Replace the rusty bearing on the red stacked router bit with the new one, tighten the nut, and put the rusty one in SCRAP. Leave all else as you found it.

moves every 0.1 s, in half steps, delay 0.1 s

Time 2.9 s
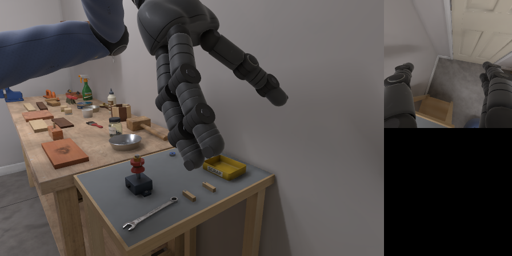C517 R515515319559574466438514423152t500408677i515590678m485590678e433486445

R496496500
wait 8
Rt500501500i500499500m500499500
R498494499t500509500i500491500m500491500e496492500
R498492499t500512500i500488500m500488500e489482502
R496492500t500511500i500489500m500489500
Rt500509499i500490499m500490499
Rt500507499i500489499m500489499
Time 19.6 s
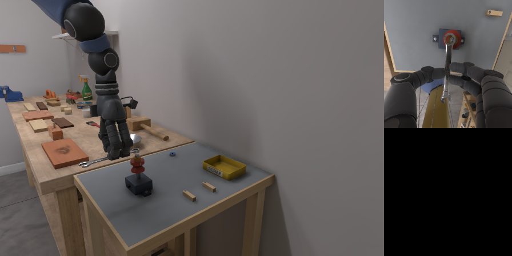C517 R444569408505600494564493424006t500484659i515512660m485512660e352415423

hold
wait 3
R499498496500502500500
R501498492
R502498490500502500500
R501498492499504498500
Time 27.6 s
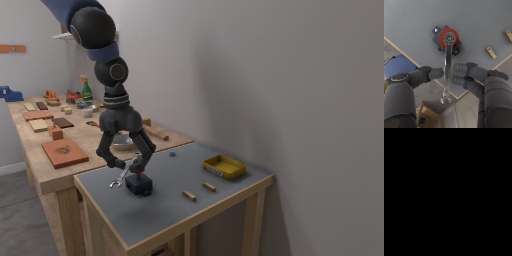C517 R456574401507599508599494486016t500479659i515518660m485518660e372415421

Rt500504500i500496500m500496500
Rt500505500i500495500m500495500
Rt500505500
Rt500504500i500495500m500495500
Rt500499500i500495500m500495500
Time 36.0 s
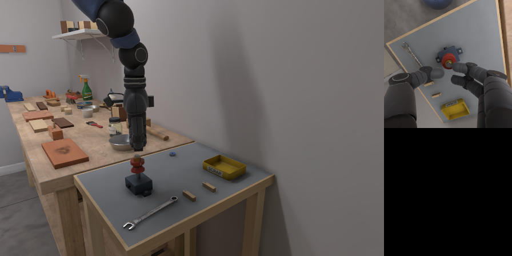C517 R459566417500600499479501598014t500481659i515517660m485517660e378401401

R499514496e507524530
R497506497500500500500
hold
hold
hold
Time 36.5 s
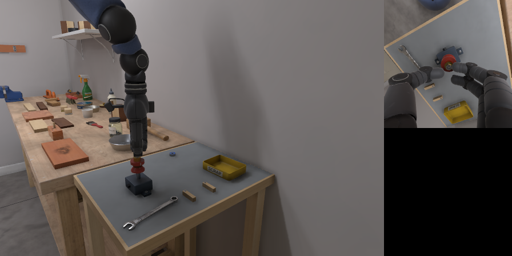C517 R459569417499600500482500598014t500481659i515517660m485517660e378405407

R499496498
hold
hold
hold
R500502500502504499500e509512516
R500510500502508499500e508522528
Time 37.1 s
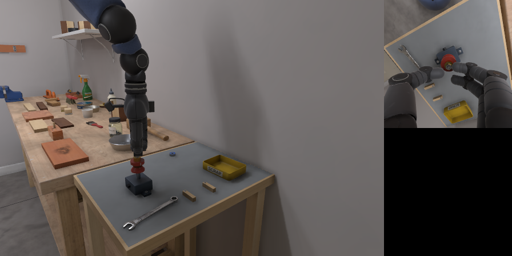C517 R459569417500600500482500598014t500481659i515517660m485517660e378405407

R498512501e506526532
R499510498t500504500i500495500m500495500e505526530
R497506497500500500500t500505500
R497504497t500505500i500494500m500494500
Rt500504500i500498500m500494500
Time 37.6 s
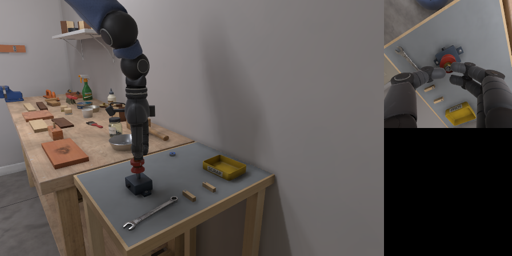C517 R460573417500600500485500599006t500485659i515514661m485514661e377409414

Rt500501500i500499499m500494499
Rt500500499i500498498m500499499
Rt500502498i500495498m500499499
Rt500504497i500494497m500499498
Rt500505497i500493497m500497498
R497498500500496500500t500506497
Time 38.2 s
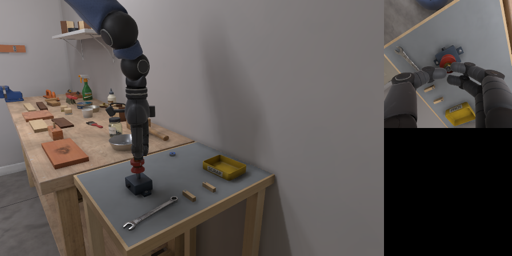C517 R460573417500600500485500599003t500486658i515514661m485508659e378410414

R497498500500472500500i500492497
R497498503500442500500
R495498504500420500500m500499500e492520525
R495498504500408500500
R494498502502402499500
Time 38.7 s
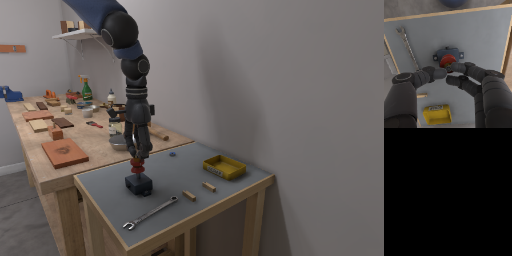C517 R460573418500600500442500581001t500486659i515514661m485506658e376412417

R493498501502400499500e490522529
R493498501500400500500
R492498499500402500500e492522525
R492498499500402500500
R492498496500402500500e494524524
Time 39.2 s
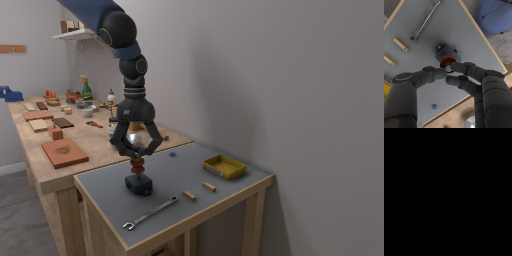C517 R458573419500600500400500502001t500487659i515514661m485506658e370417424

R492498496500404500500e494522521
R493498495500406500500e497522521
R495498494500406500500e497522521
R495498494501406502500e497522521
R494498492501406502500e498522520
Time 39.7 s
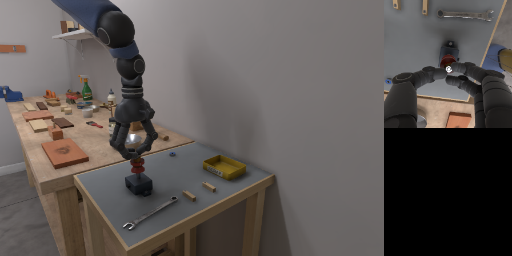C517 R457572419500600499437500422001t500487658i515515661m485506658e366422429

R496498493502406499500e498520520
R496498493502408499500e500520518
R498498491500406500500e503522519
R498498491500406500500e504522517
R499498493500406500500e506522516
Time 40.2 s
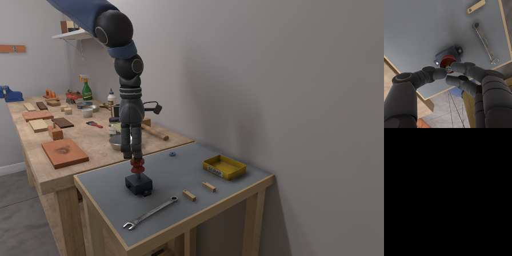C517 R456572417500600500520500402001t500487659i515514661m485506658e364426433

R501498492500406500500
R502498493500406500500
R502498493500408500500e510520512
R503498495501406502500
R503498495501406502500
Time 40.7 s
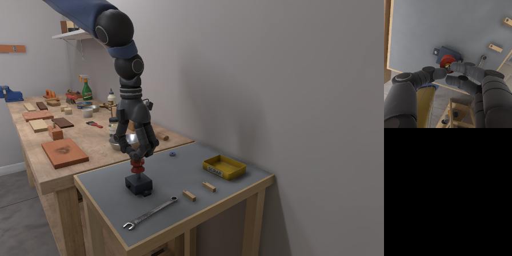C517 R457572416500600500589500454001t500486659i515514661m485506658e363431437

R505498496500408500500e509522516
R505498496500410500500t500504498i500495497
R503498497500418500500t500501500i500499500e509520514
R503498497500436500500t500499500i500501500m500501500
R502498499500466500500t500497500i500503500m500503500
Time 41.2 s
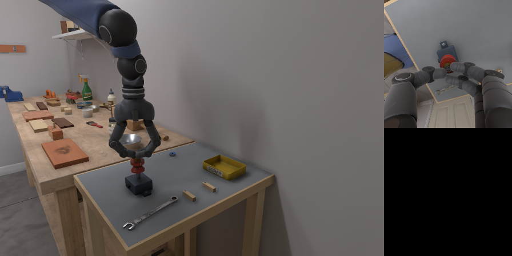C517 R458572416500600500594500533001t500486659i515514661m485506658e363436441

Rt500496500i500504500m500504500
Rt500495500i500505500m500508501
Ri500502499m500508501
Rt500499500m500507502
Rm500505501
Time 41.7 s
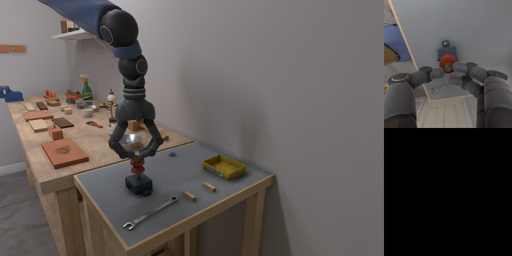C517 R459572416500600500591500542013t500480659i515518661m485514659e364437441

R496498498500508500500
R495498497500534500500e506494495
R493496498500562500500
R492496499499582498500e504486489
R492496499499592498500
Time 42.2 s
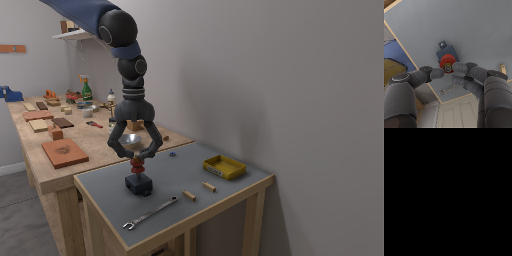C517 R458573415499600500600501510014t500481659i515518660m485517660e364435440

R492496499502594499500
R491498502500596500500e508484488
R493498504500596500500e508482485
R494496502499596498500e507484486
R494496502499596498500
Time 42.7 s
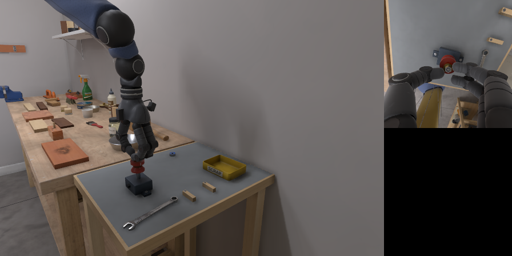C517 R456573416500600500570500428014t500481659i515518660m485517660e363430436

R495496504500596500500
R497496505500594500500e512486487
R498498504499596498500
R498496504499596498500e512486487
R498496504500594500500
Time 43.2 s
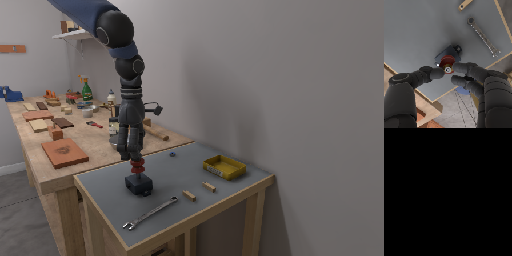C517 R456573418500600500477500403014t500481659i515518660m485517660e365425432

R501496504502594499500e518486485
R503498503499596498500
R503496503499596498500e518486485
R503496503500596500500
R503496500500596500500
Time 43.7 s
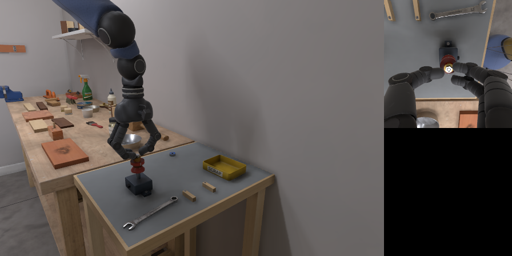C517 R457572419500600500414500449014t500481659i515518660m485517660e367421428

R504496499499594498500e521488482
R504496499499596498500
R503496497500596500500
R502496496500596500500e524486479
R502496496499596498500
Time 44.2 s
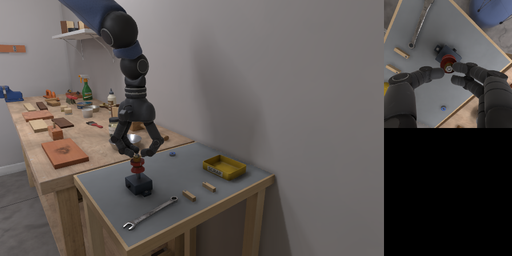C517 R459572419499600500407500536014t500481659i515518660m485517660e371416423

R500498494499596498500e525484477
R500498494502596499500
R499496493502598499500
R499496493500600500500e525486477
R498496494499598498500t500506500i500495500m500496501
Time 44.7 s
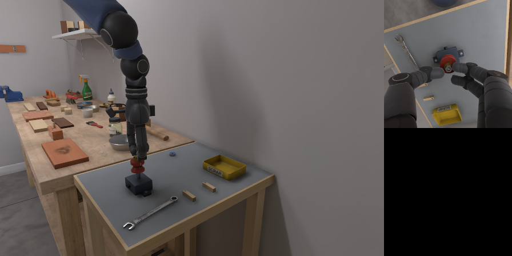C517 R460573417500600500473500596014t500481659i515518660m485517660e376411416

R496496495500586500500
R495498494500568500500i500495500m500495500e523490481
R496496495500538500500t500499500i500494500m500495500
R499496498500512500500i500499500m500495500
R497498500m500495500
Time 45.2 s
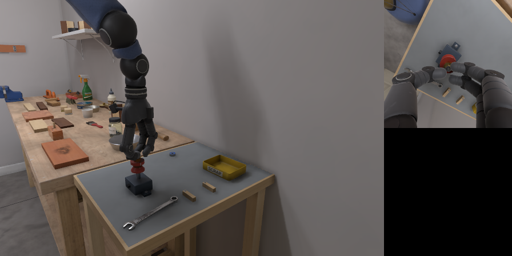C517 R460572417500600500533500595005t500485659i515513661m485511660e380407410

Rt500501499i500498498m500499499
Rt500504498i500496498m500499498
Rt500506497i500494497m500498498
R499496498500494500500t500506497
R498496501500468500500t500504498i500495498m500499500
R498498501500438500500t500502499i500496498m500502501
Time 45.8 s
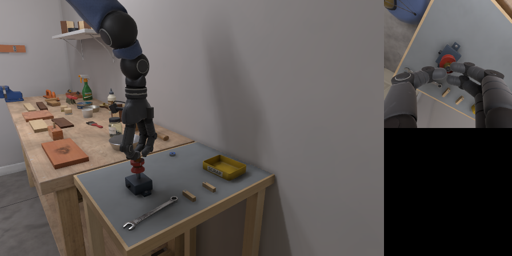C517 R460572417499600500528500596002t500485659i515513661m485507658e380407410

R498498504500418500500i500495497m500501500e493520526
R498498504502406499500t500503498
R497498503502400499500i500494497m500499499
R495496504500398500500t500504497e493522529
R495496504500400500500t500505497i500493497m500499499
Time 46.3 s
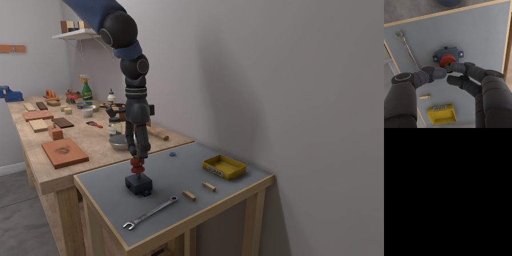C517 R459572418500600500448500585003t500486658i515514661m485508658e375412417

R494498502500400500500m500499499
R493498501500402500500i500492496e491524526
R493498501500404500500m500499500
R493498498501404502500
R493498498500404500500e495520522
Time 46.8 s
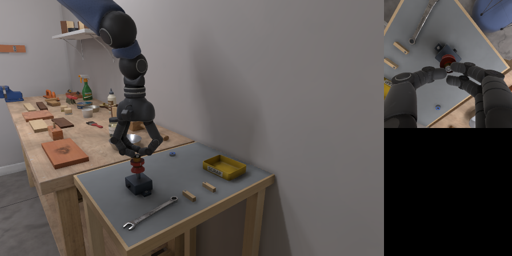C517 R458572419500600500400500500002t500486658i515514661m485507658e370418425

R493498495500404500500
R493496495500404500500
R493496495500404500500e494522521
R493498495503404500500e499520517
R495498494503404500500e499520517
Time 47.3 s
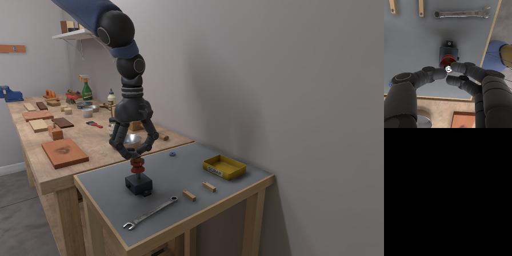C517 R457572419500600499432500427002t500486658i515514661m485507658e366421429

R496498493500406500500e498522520
R496498493500406500500i500490496m500499500e500522518
R496498493500404500500e501522517
R498498491500404500500e503520519
R499498493500404500500e505522519
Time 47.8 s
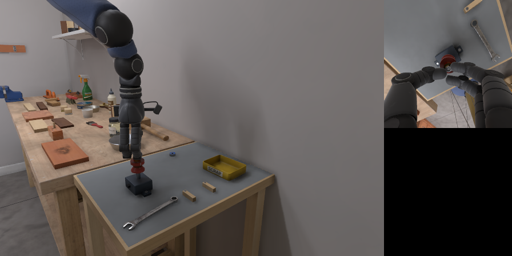C517 R456572417500600500515500401001t500486658i515514661m485506658e364426433

R499498493500404500500
R500498494500404500500e507522515
R500498494501404502500
R502498496501404502500
R502498496500404500500e507522515
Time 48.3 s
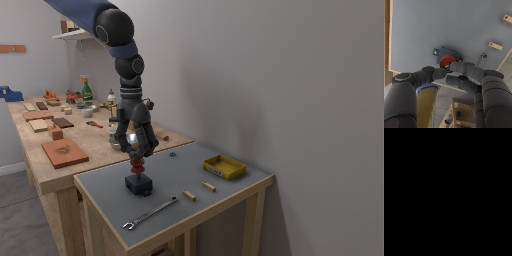C517 R457572416500600500591500459002t500486658i515513661m485506658e363432438

R503498497500406500500
R502498499500408500500t500504499i500494497e509520514
R502498499500416500500t500501500i500498499
R502498499500432500500t500499500i500501500m500501500
R499498498500462500500t500497500i500502500m500503500
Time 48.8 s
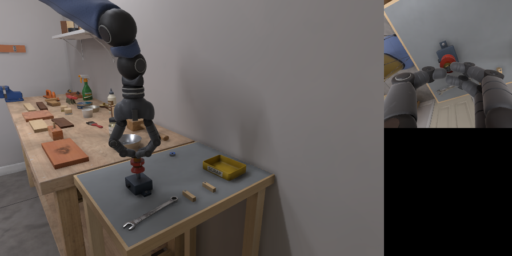C517 R458572416500600500595500532002t500486659i515514661m485506658e363436441

R499498498500488500500t500496500i500504500m500504500
R497498497500498500500t500495500i500505500m500506500
Rt500497500i500503499m500508501
Rt500499500i500501499m500507502
R497496500m500505502
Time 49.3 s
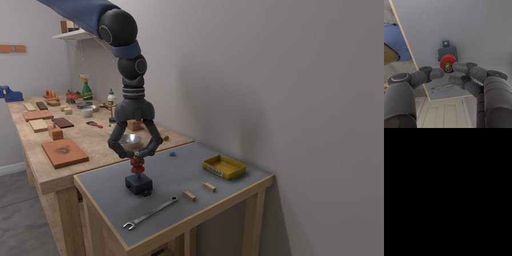C517 R458572415500600500591500542013t500481659i515518661m485513658e363437442

R497496500500508500500
R496496498500532500500m500502501e508492494
R493498498500560500500
R493496498500580500500e507486489
R492496499499590498500
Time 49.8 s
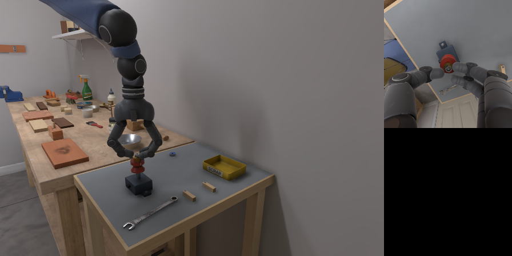C517 R458572415499600500599501511014t500481659i515518660m485517660e363435440

R493496501499596498500e504484489
R493498501500596500500
R491498502502596499500e510484487
R494498502499596498500e505486488
R495496504499596498500
